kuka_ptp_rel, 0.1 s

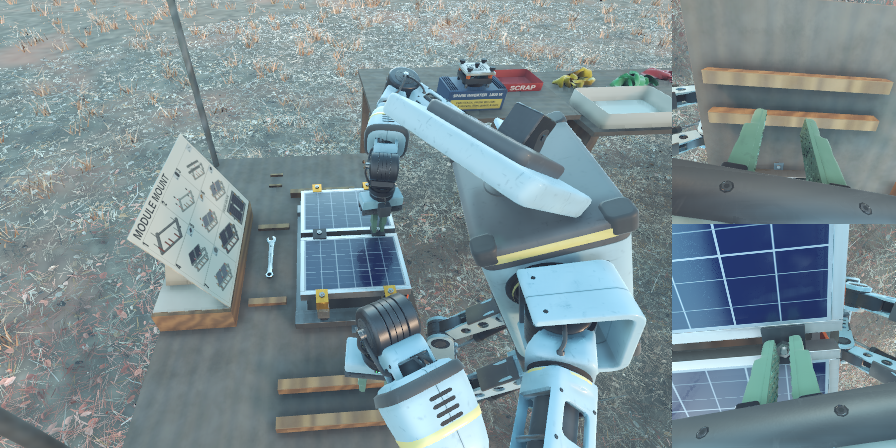R joints 143 40 -110 133 101 -75 160, 363 -148 927, 0 0 -100, -95 -30 0, 12. L joints 100 73 -51 132 100 -109 -31, 365 331 989, 1 0 -100, 100 1 1, 34. Torso joints 379. Base. Camera 405 607 1643, 8 -72 -69, -99 -10 0

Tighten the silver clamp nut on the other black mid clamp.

R: PTP_REL {A1 0.00, A2 -0.05, A3 0.00, A4 -0.03, A5 0.04, A6 -0.04, A7 0.28}
R: GRIP(7.1)
